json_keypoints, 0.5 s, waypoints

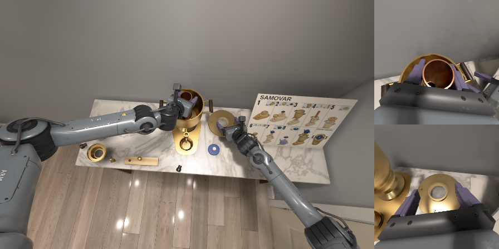R 564 -175 83, 73 27 -62, 35 -94 0, 88. L 600 30 248, 76 -29 -58, -36 -93 0, 56. Base. Head 5 69. Camera 215 4 917, 36 3 -93, 8 -100 0
{"right": {"points": [476.2, -207.3, 157.8, 545.3, -124.1, 82.9, 583.1, -225.0, 83.2]}, "left": {"points": [509.6, 65.6, 318.5, 586.8, -5.0, 248.5, 614.2, 65.9, 248.4]}, "base": [0.0, 0.0, 0.000], "head": [0.080, 1.202]}

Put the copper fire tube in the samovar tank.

{"right": {"points": [476.3, -206.7, 158.3, 545.4, -123.6, 83.4, 583.2, -224.5, 83.7]}, "left": {"points": [509.4, 63.9, 315.1, 584.6, -12.7, 244.4, 616.4, 73.6, 244.6]}, "base": [-0.1, 0.4, 0.000], "head": [0.078, 1.202]}
